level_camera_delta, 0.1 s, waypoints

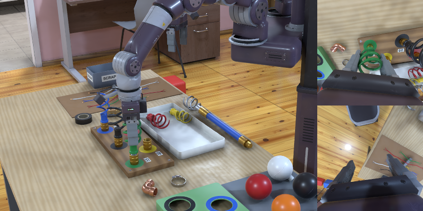R 51 625 2048, 0 100 0, -47 0 -88, 94. L -105 694 1383, 1 100 0, -8 0 100, 55. Camera 803, -2 40 92, 100 4 0

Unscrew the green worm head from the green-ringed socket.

R500500500500500500500 L501497499500499500494
